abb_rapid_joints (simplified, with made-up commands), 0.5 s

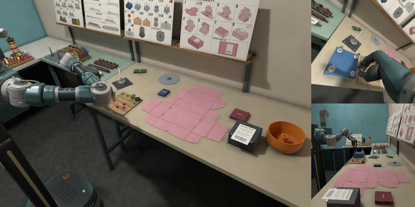R joints 72 44 -68 129 46 -107 87, 476 -98 145, 1 0 -100, 96 -26 1, 5, tips 15 37 124, 24 57 125, 6 58 125, -10 42 56, -22 42 51. Torso joints 651. Base. Camera -198 -1174 834, 60 53 -60, 60 -79 -9
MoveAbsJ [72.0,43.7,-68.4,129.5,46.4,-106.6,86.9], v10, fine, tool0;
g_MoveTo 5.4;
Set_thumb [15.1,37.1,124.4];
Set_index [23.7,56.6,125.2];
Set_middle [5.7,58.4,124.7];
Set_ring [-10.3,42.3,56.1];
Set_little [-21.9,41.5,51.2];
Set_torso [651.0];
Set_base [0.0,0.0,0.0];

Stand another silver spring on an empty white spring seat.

MoveAbsJ [70.4,43.8,-69.5,129.6,44.4,-105.6,87.3], v30, fine, tool0;
g_MoveTo 0.0;
Set_thumb [16.3,47.7,121.1];
Set_index [22.3,51.4,123.3];
Set_middle [5.6,53.3,122.7];
Set_ring [-10.5,42.6,55.9];
Set_little [-21.5,41.5,51.2];
Set_base [0.0,-0.1,0.0];
